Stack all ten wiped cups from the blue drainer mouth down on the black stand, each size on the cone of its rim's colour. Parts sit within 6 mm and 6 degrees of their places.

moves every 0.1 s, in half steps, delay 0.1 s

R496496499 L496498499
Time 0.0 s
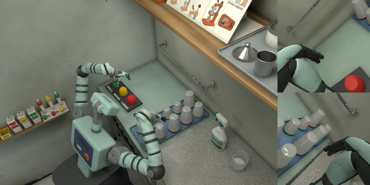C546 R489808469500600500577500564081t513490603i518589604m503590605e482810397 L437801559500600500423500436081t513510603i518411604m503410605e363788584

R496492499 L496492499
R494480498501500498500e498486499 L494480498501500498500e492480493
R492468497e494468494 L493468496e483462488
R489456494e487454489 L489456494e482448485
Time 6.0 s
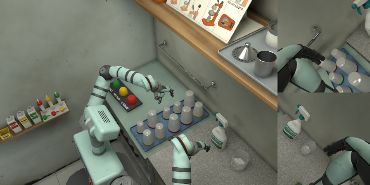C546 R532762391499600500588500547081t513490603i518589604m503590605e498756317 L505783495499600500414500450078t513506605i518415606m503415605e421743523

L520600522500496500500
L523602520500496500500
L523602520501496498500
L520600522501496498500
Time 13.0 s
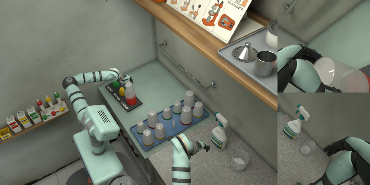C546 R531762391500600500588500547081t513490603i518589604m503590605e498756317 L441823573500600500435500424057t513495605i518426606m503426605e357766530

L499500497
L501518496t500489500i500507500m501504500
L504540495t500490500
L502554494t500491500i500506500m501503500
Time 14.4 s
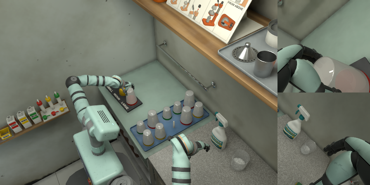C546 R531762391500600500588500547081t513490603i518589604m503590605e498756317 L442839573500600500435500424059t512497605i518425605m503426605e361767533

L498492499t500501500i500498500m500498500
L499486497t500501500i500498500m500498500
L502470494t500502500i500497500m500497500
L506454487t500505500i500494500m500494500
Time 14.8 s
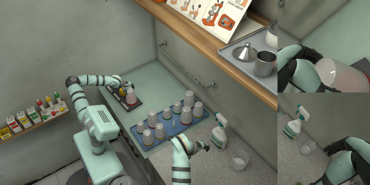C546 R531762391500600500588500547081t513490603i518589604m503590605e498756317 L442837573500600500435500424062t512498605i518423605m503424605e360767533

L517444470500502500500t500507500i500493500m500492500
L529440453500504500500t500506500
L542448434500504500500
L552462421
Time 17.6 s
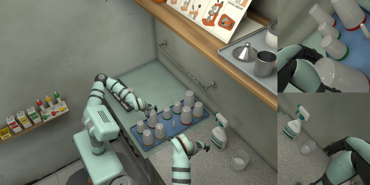C546 R531762391500600500588500547081t513490603i518589604m503590605e498756317 L481842517500600500429500430058t512497605i518426605m503426605e405775541

L498496499t501485500i499510500m500505500
L495478502
L492454506500498500500
L487428513500494500500
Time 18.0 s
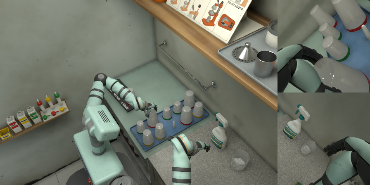C546 R532762391499600500588500547081t513490603i518589604m503590605e498756317 L480837518500600499429500429057t512496605i518427605m503427605e403772541

L483408519500492500500
L474404531500490500500
L466410543500490500500
L459420558502492501500
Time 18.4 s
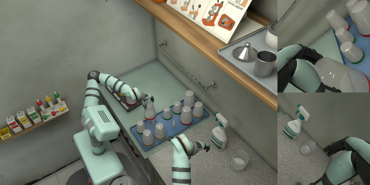C546 R531762390500600500588500547081t513490603i518589604m503590605e498756317 L476820523500600499434500425057t512496605i518427605m503427605e395766540

L453430569502492501500
L448442573500490500500
L444452578500490500500
L442462582500492500500
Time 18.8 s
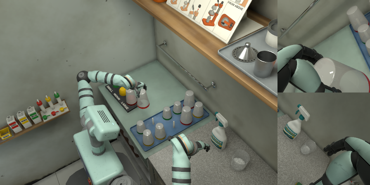C546 R531762391500600500588500547081t513490603i518589604m503590605e498756317 L464805541501600499440500420057t512496605i518427605m503427605e375763537

L442470584502492501500
L439478585502490501500
L439484585500490500500
L442492582502492501500
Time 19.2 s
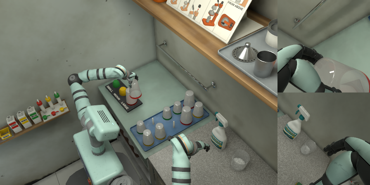C546 R531762391500600500588500547081t513490603i518589604m503590605e498756317 L452801557501600499444500417057t512496605i518427605m503427605e365763534

L446498577502492501500
L457504557502494501500
L471508536502496501500
L485504518
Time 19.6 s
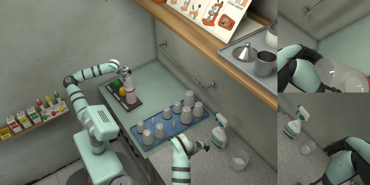C546 R531762391500600500588500547081t513490603i518589604m503590605e498756317 L442801572500600500448500414057t512496605i518427605m503427605e358764530

L497500503500498500500
hold
L499496497
L499498497t500487500i500509500m501504500
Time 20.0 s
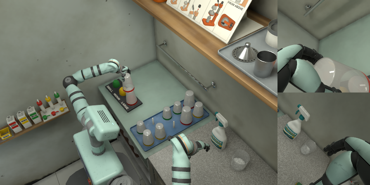C546 R531762391500600500588500547081t513490603i518589604m503590605e498756317 L441802573500600500449500414057t512496605i518427605m503427605e358764530

L499516496t500489500i500508500
L502536494t500490500i500507500m501503500
L502554494t500491500i500506500
L501570496t500492500
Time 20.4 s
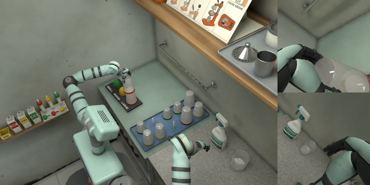C546 R531762391500600500588500547081t513490603i518589604m503590605e498756317 L441808573500600500449500414057t512496605i518427605m504427605e358764530

L501576498
L499578496t500492500i499505500
L499570497
L499556497t500493500m500502500
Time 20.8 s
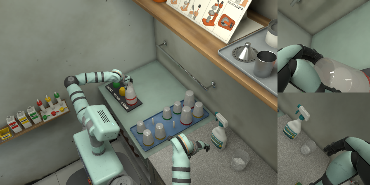C546 R531762391500600500588500547081t513490603i518589604m503590605e498756317 L442827573500600500449500414058t512497605i518427605m504427605e360766532

L499540497
L497524497
L497508497t501492500
Lt501492500
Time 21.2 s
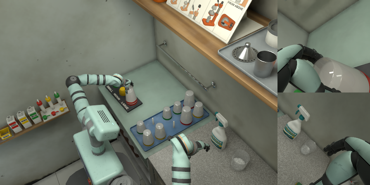C546 R531762391500600500588500547081t513490603i518589604m503590605e498756317 L442833573500600500449500414058t512497604i518426605m504426605e361766533

L498502499
hold
Lt501494500i500504500m500502500
Lt500498500i500501500m500501500
L498498499t500501500i500499500m500499500
L498494499t500501500i500498500m500498500
L500488500t500502500i500498500m500497500
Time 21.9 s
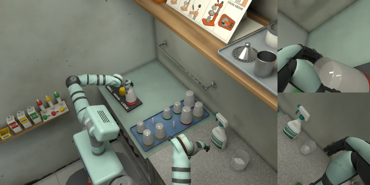C546 R531762391500600500588500547081t513490603i518589604m503590605e498756317 L442834573500600500449500414060t512498604i518426605m503426605e361766533

L503470499t500502500i500497500m500497500
L506454496t500505500i500494500m500494500
L521452488500498500500i500494500m500494500
L537462483
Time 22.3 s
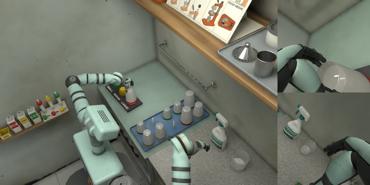C546 R531762391500600500588500547081t513490603i518589604m503590605e498756317 L443828573500600500449500414067t512501604i518422605m503422605e361766532

L562476475500498500500
L582492469
L595506465502498501500
L598512462
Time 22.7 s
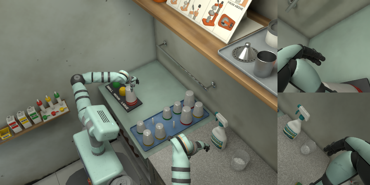C546 R531762391500600500588500547081t513490603i518589604m503590605e498756317 L456823568500600499451499413074t512504604i518418605m503418605e371767537

L596516461501496498500
L594518460e600514509
L594520460501498498500
L596520461500498500500
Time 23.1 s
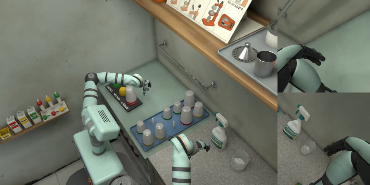C546 R531762391500600500588500547081t513490603i518589604m503590605e498756317 L478828560500600500453500412074t512504604i518418605m503418605e392771541

L595522463500498500500
L595524463501498498500
L595526463501498498500
L595526465501498498500
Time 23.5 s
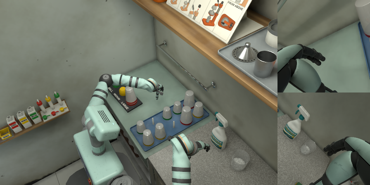C546 R531762391500600500588500547081t513490603i518589604m503590605e498756317 L500833552500600499455499411074t512504604i518418605m503418605e415776539

L590526465503498499500
L583526467503498499500
L564524473501498498500
L544520483
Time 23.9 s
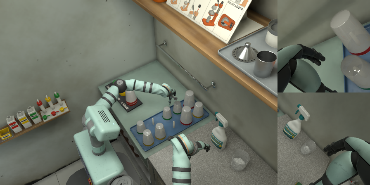C546 R532762391500600500588500547081t513490603i518589604m503590605e498756317 L522840544499600500456499410074t512504604i518418605m503418605e439784527

L520510492
hold
hold
hold
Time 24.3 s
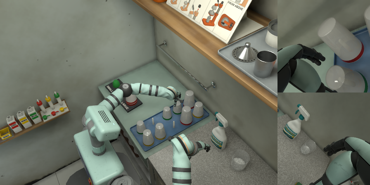C546 R532762390500600500588500547081t513490603i518589604m503590605e498756317 L527843542500600500457500410074t512504604i518418605m503418605e442786525

L497498501
hold
L500512500t501493500i500506500m500505500
L503538499t501487500i500511500m500511500
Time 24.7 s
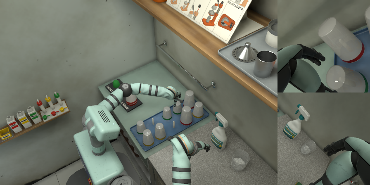C546 R531762391500600500588500547081t513490603i518589604m503590605e498756317 L526843542500600500457500410074t512504604i518418605m503418605e442786525

L503546499t500487500i500512500m500512500
L500534500t500487500i500512500m500512500
L496518499t500498500i500501500m500502500
L496506499t500494500i500503500m500501500
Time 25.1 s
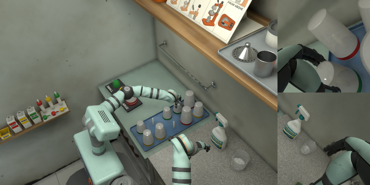C546 R532762391500600500588500547081t513490603i518589604m503590605e498756317 L528852542500600500457500410049t513492604i518430605m503430605e443791524

L496502501t501488499i499506499m500501499
Lt501484498i499509499m500504499
hold
Li500510499m500505499
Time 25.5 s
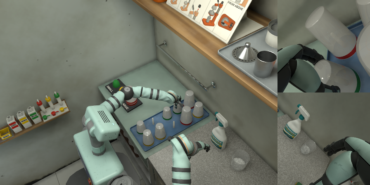C546 R531762390500600500588500547081t513490603i518589604m503590605e498756317 L527852542500600500457500410048t513490604i518430605m503430605e443791523

hold
L496484501500498500500
L491460501e497474503
L488436504501498498500
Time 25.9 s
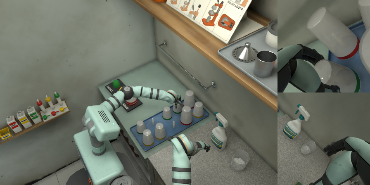C546 R532762391499600500588500547081t513490603i518589604m503590605e498756317 L527850542500600500457500410047t513490604i518430605m503430605e443791524

L485418507500496500500
L474412514500496500500
L462418525500496500500
L445432536500494500500
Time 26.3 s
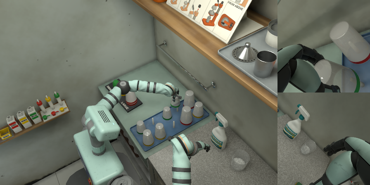C546 R531762390500600500588500547081t513490603i518589604m503590605e498756317 L523833545501600500460501409047t513490604i518430605m503430605e439781527

L429450548
L417466556499496502500
L411480563499494502500
L409488562498494499500
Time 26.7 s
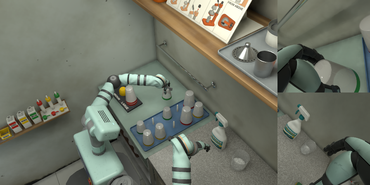C546 R531762391499600500588500547081t513490603i518589604m503590605e498756317 L505824557500600500464500407047t513490604i518430605m503430605e420774536

L409494562500494500500e419486525
L410498560499494502500
L410500560499494502500
L410500560
